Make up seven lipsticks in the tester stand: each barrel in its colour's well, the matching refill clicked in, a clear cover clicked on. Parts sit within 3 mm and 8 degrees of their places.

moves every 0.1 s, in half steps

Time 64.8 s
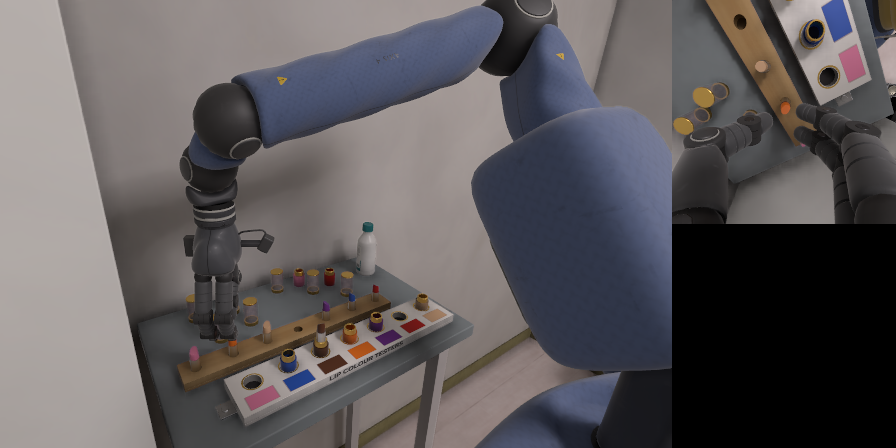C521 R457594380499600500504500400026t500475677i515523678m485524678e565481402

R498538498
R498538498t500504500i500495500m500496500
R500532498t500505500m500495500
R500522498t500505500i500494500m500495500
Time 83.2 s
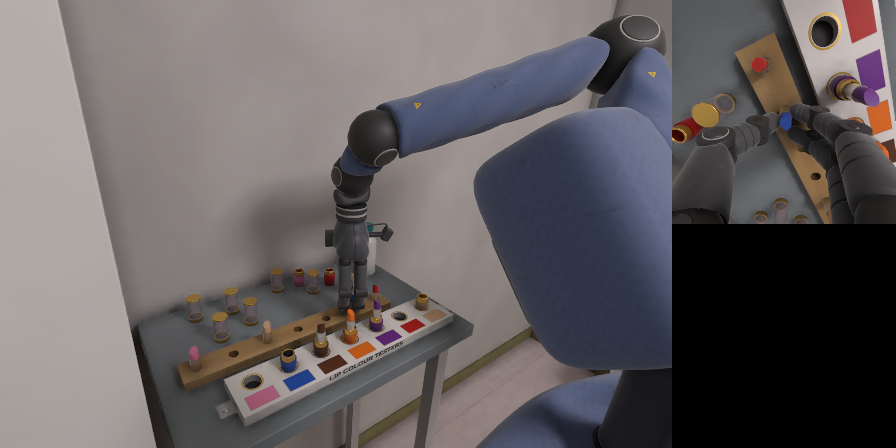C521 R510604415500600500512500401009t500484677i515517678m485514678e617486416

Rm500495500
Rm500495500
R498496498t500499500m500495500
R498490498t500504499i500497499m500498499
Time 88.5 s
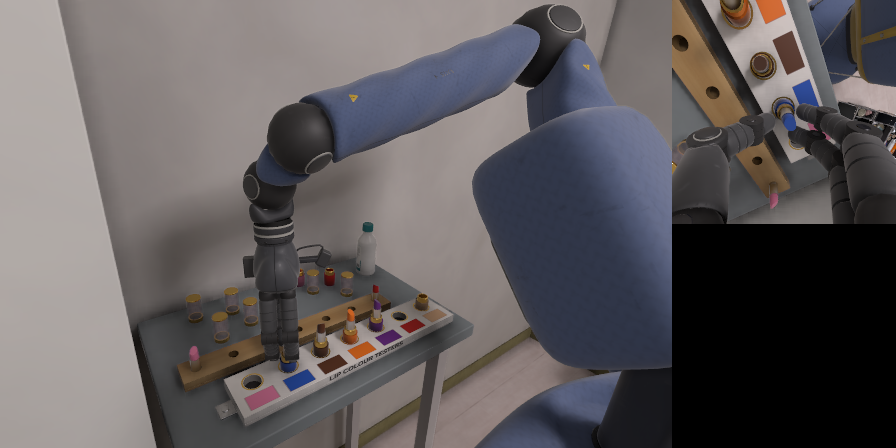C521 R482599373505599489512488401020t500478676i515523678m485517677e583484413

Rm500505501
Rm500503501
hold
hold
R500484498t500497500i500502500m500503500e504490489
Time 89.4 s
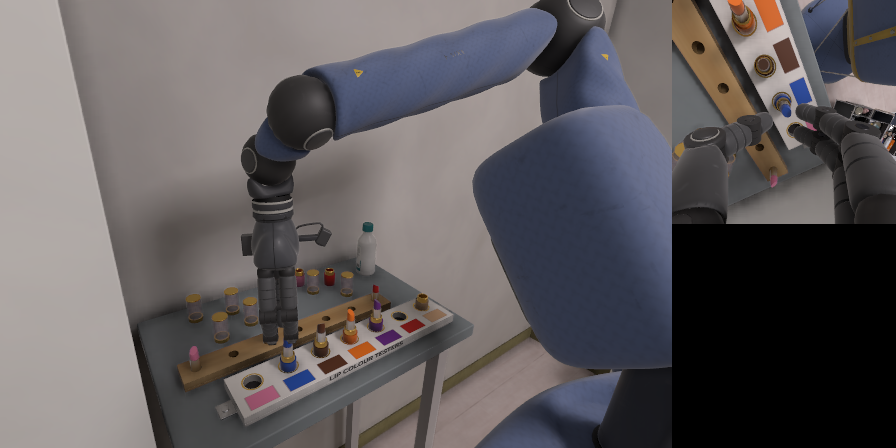C521 R481589374505599489513488401026t500475677i515523678m485524678e586480408

R479464525506500501500
R467492539508500501500e481490480
R459520546510500504500e471500491
R462530542509500506500
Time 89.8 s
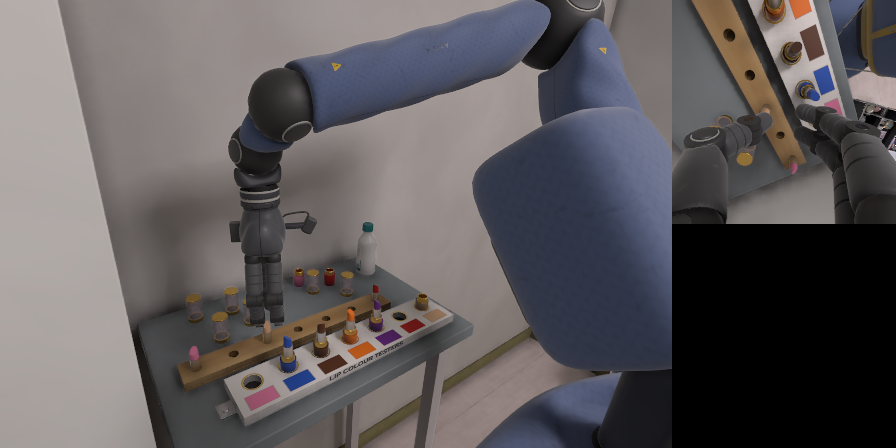C521 R474589383503600494513494401026t500475677i515523678m485524678e582478404

R472526534511500506500
R482518521509500506500
R488510510508500503500
hold
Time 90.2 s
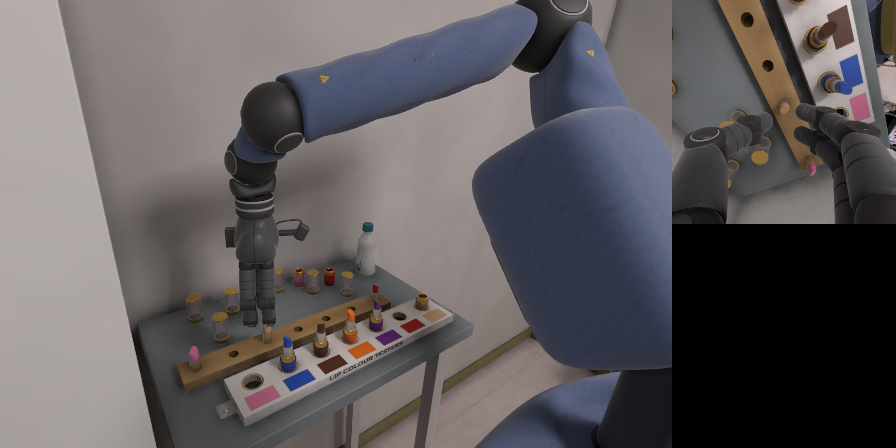C521 R471593388500600500513500401026t500475677i515523678m485524678e579479405

R498500500
hold
hold
R499514496
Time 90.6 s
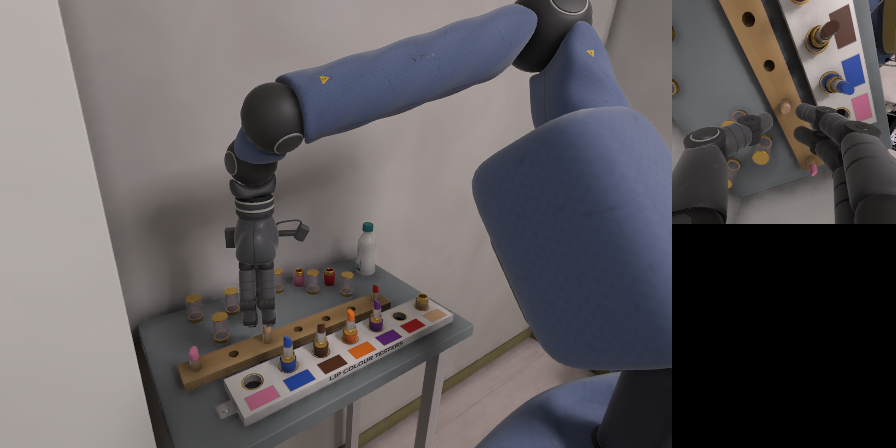C521 R471593389500600500513500401026t500475677i515523678m485524678e579479405

R497530495
R498538498
R498538498t500504500i500495500m500496500e491516519
R500532498t500505500i500494500e492514513
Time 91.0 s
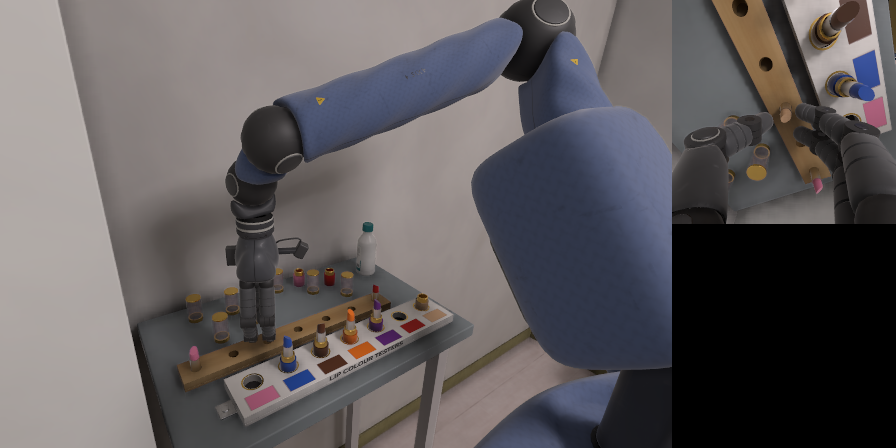C521 R470602389500600500513500401023t500476677i515522678m485522678e576482408

R500520498t500505500m500496500e494510511
R499508496t500505500i500494500m500496500e499506508
R499502496t500505500i500494500m500496500e499504504
Rt500505500i500494500m500496500e501504504
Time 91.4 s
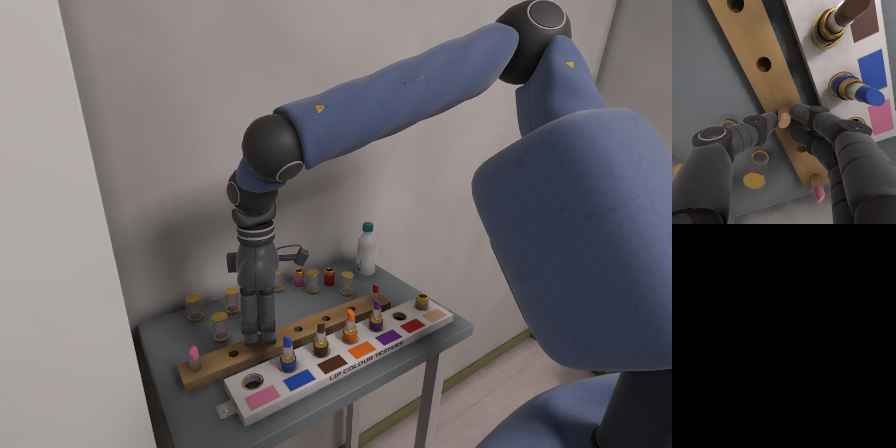C521 R470604388500600500513500401012t500482677i515515679m485518678e575483409

Rt500505500i500499499m500495500
Rt500500499i500500499
Rt500499499m500495500
Rm500495500
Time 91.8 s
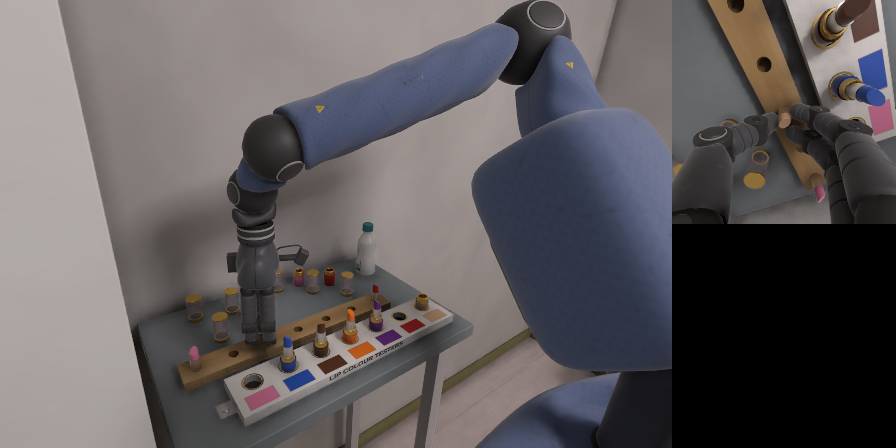C521 R470604388500600500513500401010t500483676i515516678m485513678e575484409

Rm500495500
R498496498m500495500
R498490498t500503499i500497499m500498499
R498482498t500511496i500491497m500494497
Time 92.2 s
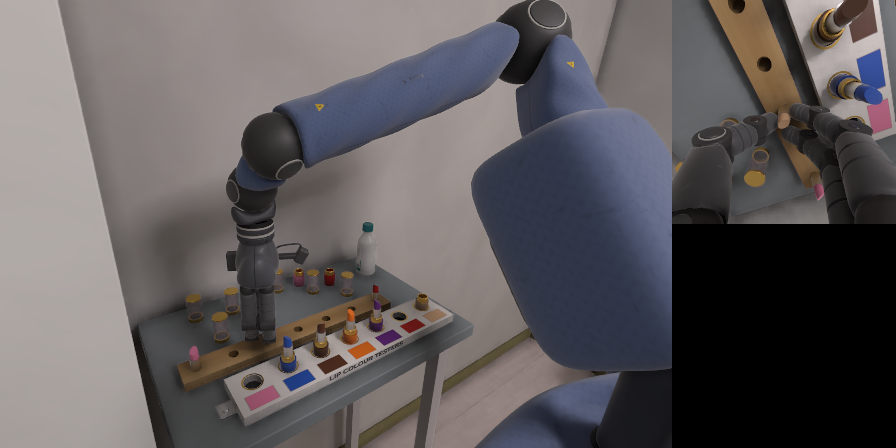C521 R470603388500600500513500401007t500483676i515516678m485508678e575483409

R500474498t500517493i500486495m500490495
R502468498t500517493i500485494m500490495
R513460504i500482493m500491496
R530456511t500514494i500480492e542482491
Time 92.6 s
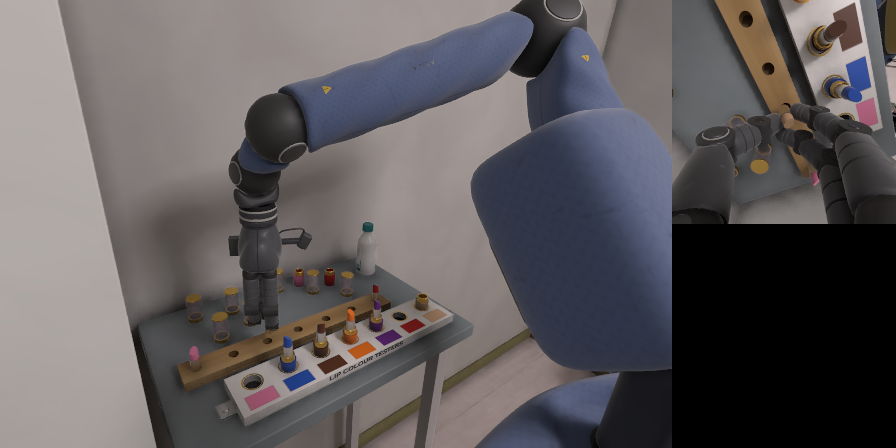C521 R472597389500600500513500401000t500488675i515516679m485500674e579481407

R557462522498500498500e563484497
R578470530t500515493i500479491m500494497e581488504
R587476536496500497500t500516493i500478491e588494507
R591482536497500495500m500494497e588498505
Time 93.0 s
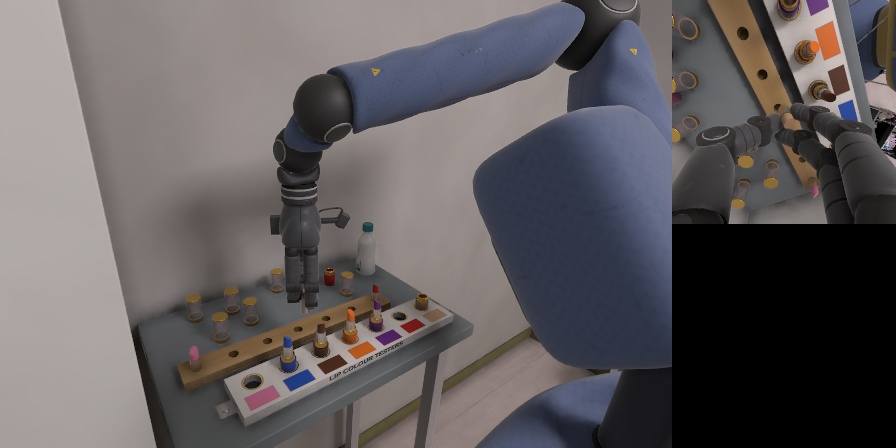C521 R490590396501600498513498401000t500488675i515516679m485499674e597478407

R591486534e585502503
R591488534499500496500e585502501
R593490537499500494500e582504498
R593492537e580506496
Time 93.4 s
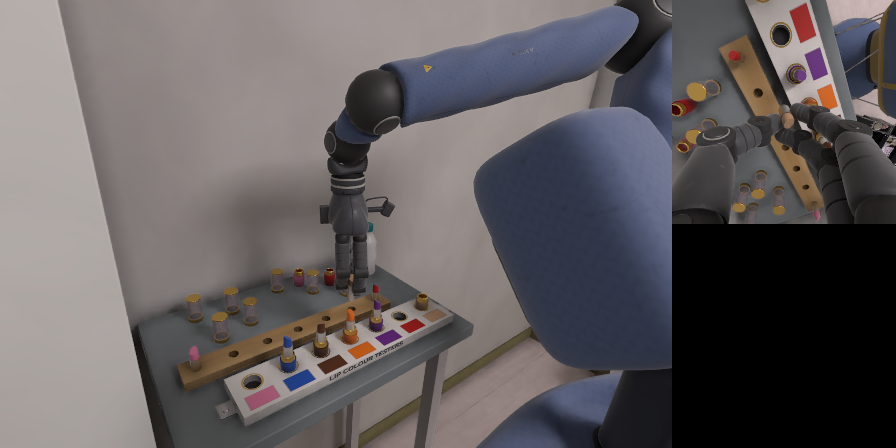C521 R512588404503600497513496401000t500488675i515516679m485499674e617479407

R591494536499500496500e580508494
R591496536499502496500e578508493
R591500536499500496500e577512491
R591504534499500494500i500477490m500493497e572514492
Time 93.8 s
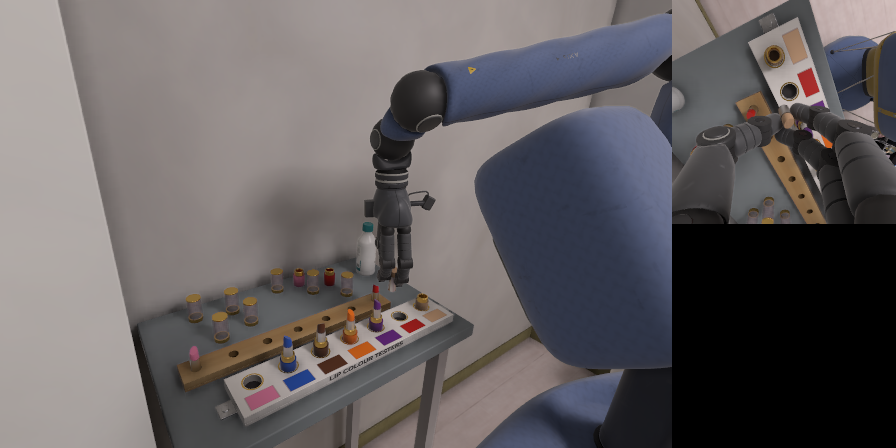C521 R532588413505600495513494401000t500488675i515516679m485499674e636481405

R584510533499500494500e562516495
R570514529499500496500e551516497
R549516519499500496500
R529514509
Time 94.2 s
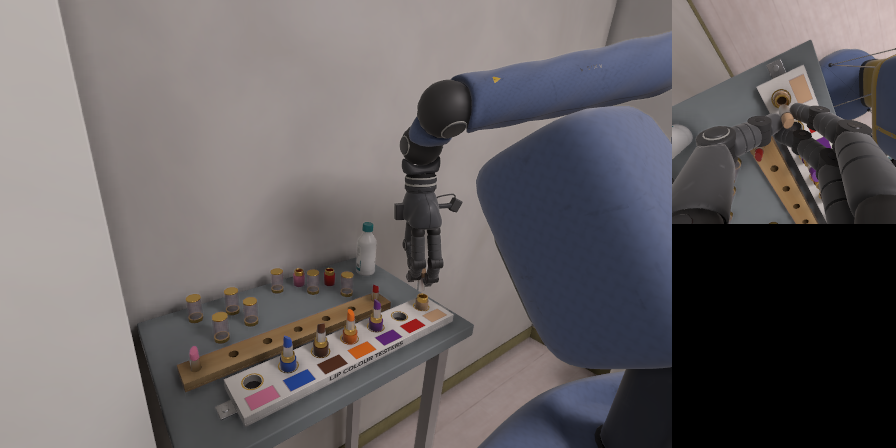C521 R546591418507600493513492401000t500488675i515516679m485499674e648485404

R511508504
hold
hold
hold
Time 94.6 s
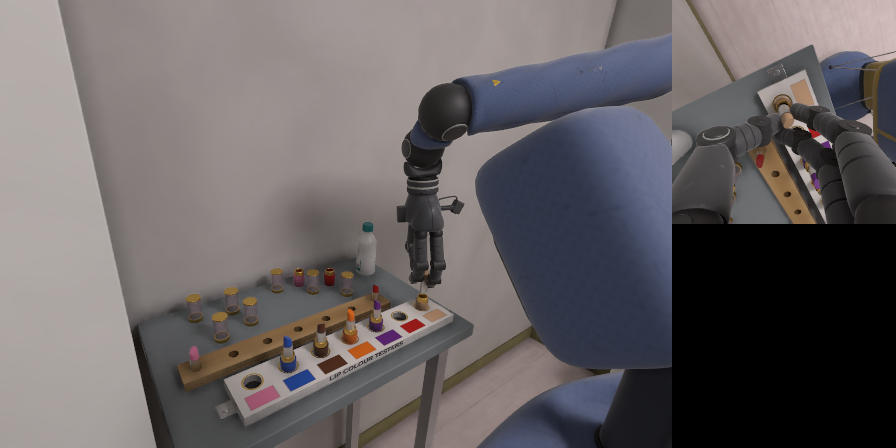C521 R547592419507600494512493401000t500488675i515516679m485499674e649485405

R498498498498500500500
R500502498495500505500
R500506500495500507500
R500508498
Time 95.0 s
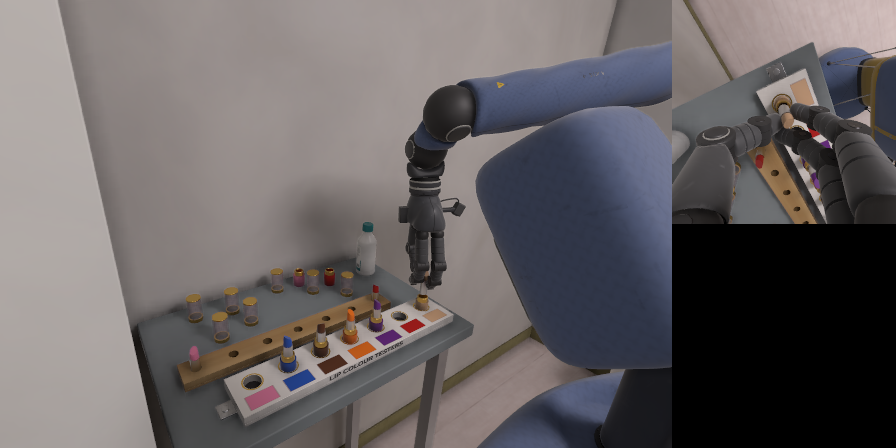C521 R548593419504599490513490401000t500488675i515516679m485499674e652488406

R498508498498500500500
R498508498i500476489
R498508498
R501508496
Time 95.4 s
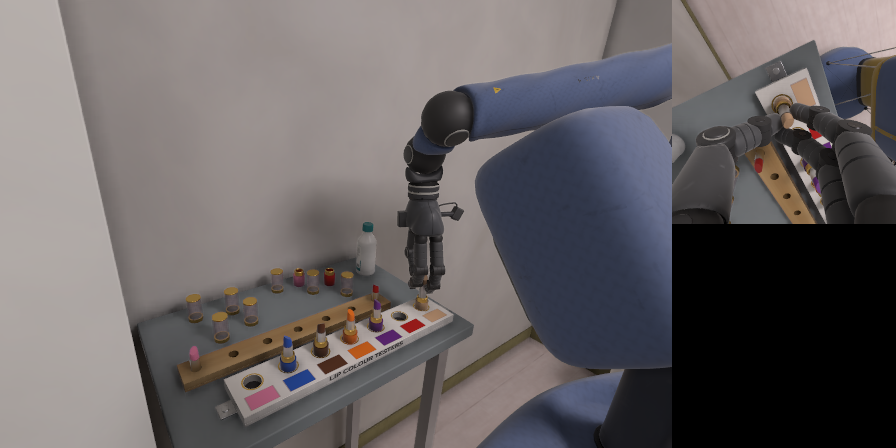C521 R547596419505599490513489401000t500488675i515516679m485499674e652489408

R501508496
R498508498
R498508498
R500510498
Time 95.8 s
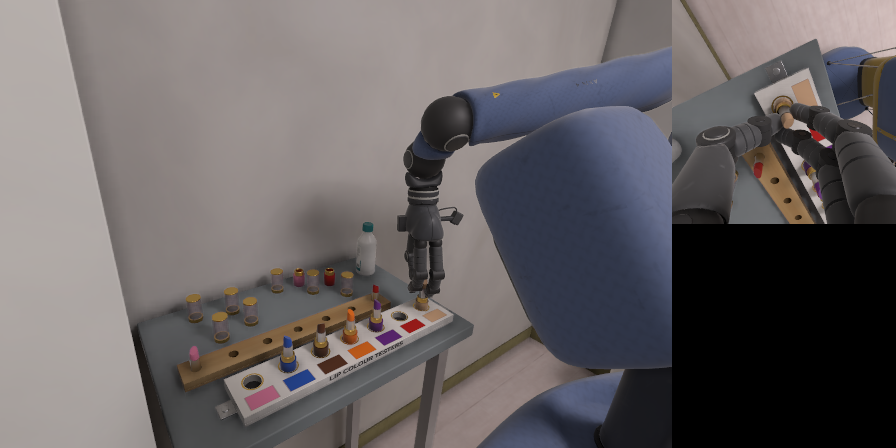C521 R547598419505599490513489401000t500488675i515516679m485499674e652490409

R500510498
R498508498e504504503
R498508498
hold
